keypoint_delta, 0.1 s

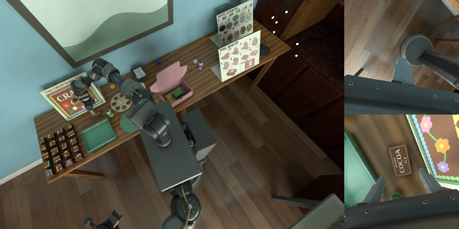R -722 1119 570, -17 98 -6, -30 0 95, 76. L -341 911 -146, -10 97 24, 62 -13 77, 0. Base. Camera 1219, -5 91 41, 100 6 0

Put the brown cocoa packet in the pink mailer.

R488532495500501501500501501 L500500500 B500500500
